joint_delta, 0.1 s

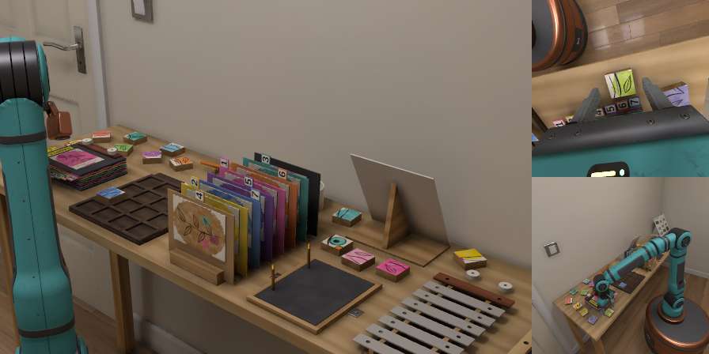R joints -48 4 108 5 71 57, 449 464 46, -10 2 -99, 18 98 0, 74. Camera -798 -1003 817, 79 47 -40, 51 -86 0

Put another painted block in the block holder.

R500502506501492499500
